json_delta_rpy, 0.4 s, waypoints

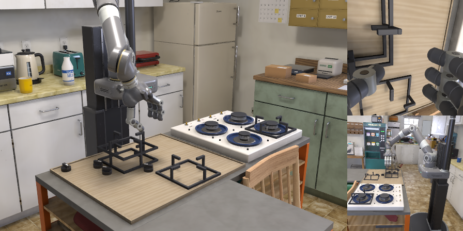R 530 -235 179, 0 44 -90, 1 90 44, 58, tips 0 -42 176, 30 39 178, 0 39 178, -30 39 178. Base. Camera 1625 -1164 645, -68 67 -30, 70 71 0

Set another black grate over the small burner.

{"arm": {"position": {"x": -51.0, "y": -139.2, "z": -23.8}, "rotation": {"roll": -0.8, "pitch": 0.0, "yaw": 0.1}, "thumb": {"thumb_x": 0.0, "thumb_y": -0.2, "thumb_z": -0.6}, "index": {"index_x": 0.0, "index_y": -0.1, "index_z": 0.1}, "middle": {"middle_x": 0.0, "middle_y": 0.7, "middle_z": 0.0}, "ring": {"ring_x": 0.0, "ring_y": 0.3, "ring_z": 0.0}}}
